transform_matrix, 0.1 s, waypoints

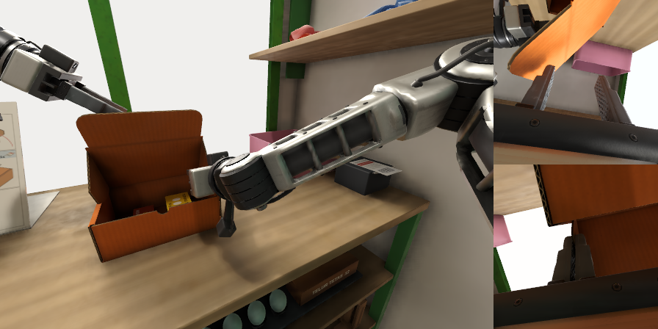R 532 -121 110, 94 6 -33, -7 100 -2, 2. L 555 31 252, 4 -82 -58, 100 4 0, 53. Base. Head -24 21. Camera 125 -38 291, 85 -38 -36, -41 -91 0
right matrix: -0.328 -0.073 0.942 0.532 -0.038 0.997 0.064 -0.121 -0.944 -0.015 -0.329 0.110; gripper: 0.002
left matrix: -0.020 0.999 0.035 0.555 0.576 0.040 -0.816 0.031 -0.817 0.004 -0.577 0.252; gripper: 0.053
base: 0.000 0.000 0.000
head: -0.417 0.366

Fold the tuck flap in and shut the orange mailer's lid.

right matrix: -0.325 -0.067 0.943 0.532 -0.039 0.998 0.057 -0.121 -0.945 -0.018 -0.327 0.111; gripper: 0.000
left matrix: -0.021 0.999 0.040 0.556 0.575 0.045 -0.817 0.028 -0.818 0.006 -0.575 0.252
head: -0.415 0.366
